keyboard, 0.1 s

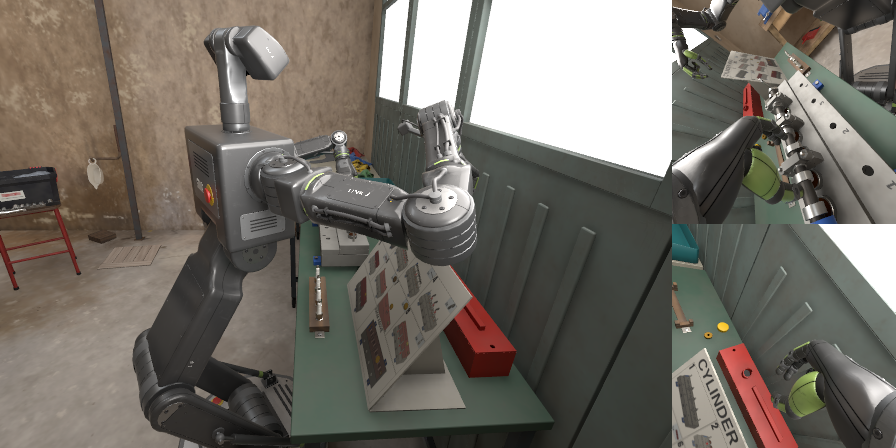R 278 268 758, 0 100 -1, 82 1 58, 25, tips 15 27 124, 24 67 126, 6 67 125, -10 40 66, -21 39 60. L 51 423 1249, 18 98 -2, -10 4 99, 71, tips 15 -4 125, 24 -89 125, 7 -89 125, -10 -41 62, -21 -40 56. Base. Camera 1403, 1 40 92, 100 -3 0

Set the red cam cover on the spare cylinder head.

L> ring 0 0 1
